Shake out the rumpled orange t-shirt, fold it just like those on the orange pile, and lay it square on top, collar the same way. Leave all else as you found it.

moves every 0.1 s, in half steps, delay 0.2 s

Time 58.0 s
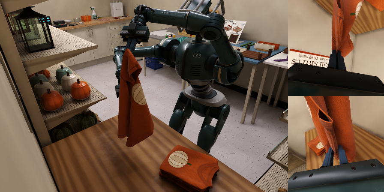C529 R476628454523542412403500475003e455599576 L480560440472557423594500465002e565542459

hold
hold
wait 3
R498494504504500502500 L502500500502498502500
R493488507507500507500e502470500 L502502500506496504500
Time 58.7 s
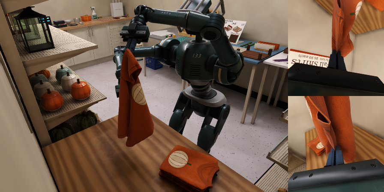C529 R476628454523543413403500475002e455599576 L480560440472557423594500466002e565542459

R489480513511502513500e502462504 L504504498507494509500
R485474517513502517500e503458506 L504504498509492511500
R482470519514502519500 L506506499513490513500
R482470521516502519500 L506508499513488513500
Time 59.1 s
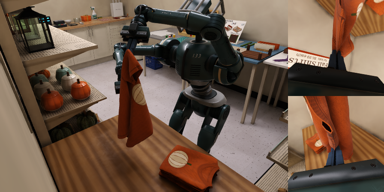C529 R473624457517552416403492475002e455591577 L481561440472560425595509471002e566541458

R480466520518502520500 L506506497513488513500
R480466522518502520500 L504506498513490513500
R480466522516502521500 L504506498513490515500
R480466520516502521500 L506506499513488515500
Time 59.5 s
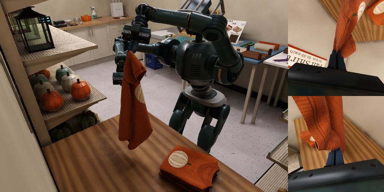C529 R468616462507565424405481475002e457582578 L482562439471564429596522481002e567543456

R480466520516504519500 L506506499513488513500
R480464522518504520500 L504506496513488513500
R480466522518502522500 L504506496513488515500
R480466520516502521500 L506506499513488515500
